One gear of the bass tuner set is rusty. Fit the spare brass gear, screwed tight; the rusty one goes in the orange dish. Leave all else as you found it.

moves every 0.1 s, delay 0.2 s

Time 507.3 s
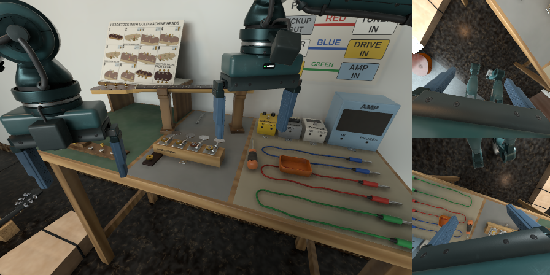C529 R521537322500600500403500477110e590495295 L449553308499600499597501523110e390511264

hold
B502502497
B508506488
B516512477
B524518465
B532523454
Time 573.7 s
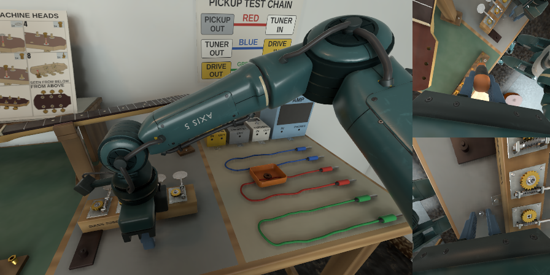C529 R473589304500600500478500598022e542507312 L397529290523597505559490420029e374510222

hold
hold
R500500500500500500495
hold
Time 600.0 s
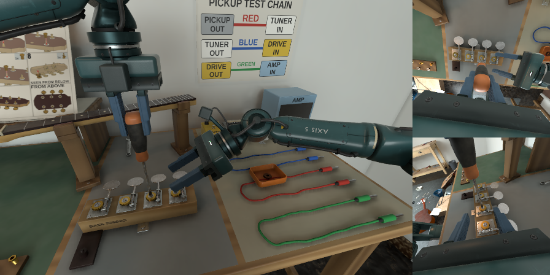C529 R481568326416550480477500597054e598542310 L468538322500600500599500488029e412506278

L500503500500542500500
L500503500500524500500
L500503500500510500500
hold
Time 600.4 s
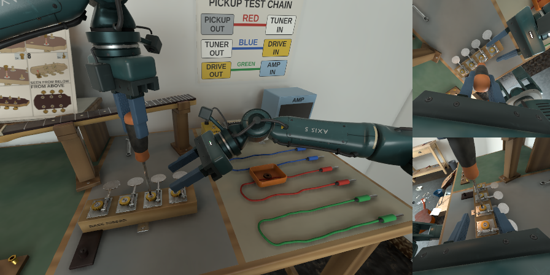C529 R481568326416550480477500597054e598542310 L468537322500600500576500435029e412508280

hold
L500499501
L500495501499498500500
L500492500500486500500
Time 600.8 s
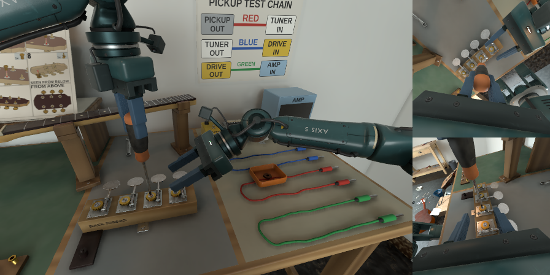C529 R481568326416550480477500597054e598542310 L468537322500600500575500434029e412509280

L501492499501471500500
L501494500500457500500e503481490
L501495501499447500500e505476487
L501496500500442499500e504480488
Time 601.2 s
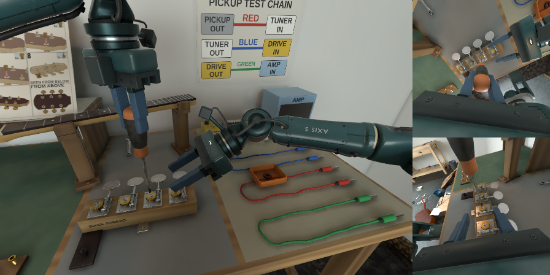C529 R481568326416550480477500597054e598542310 L468535322500600500594500465029e413505278

L501498500500441499500e503486491
L500499501500440500500
L500499501500441500500
L501500500500441500500e504487491
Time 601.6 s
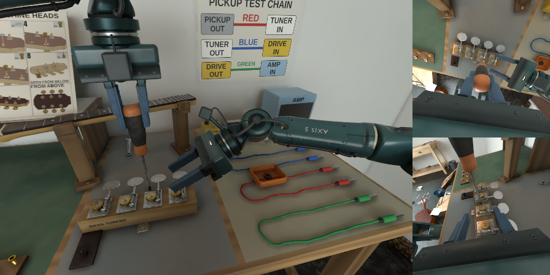C529 R481568326416550480477500597054e598542310 L469534323500600500588500547029e415498274

L500500500500441499500
L500500501500441500500e507486490
L500500501500441500500
L500499501500440500500
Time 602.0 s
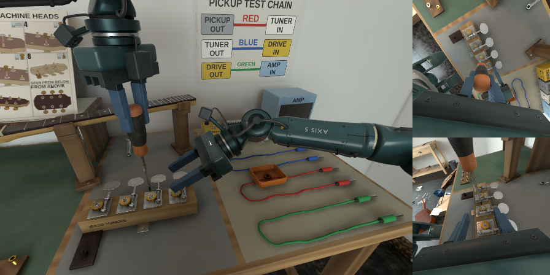C529 R481568326416550480477500597054e598542310 L469534323500600500524500597029e417493270

L500499500500440500500e509486490
L499500500500440500500
L500500500500441500500
L500500501500441500500
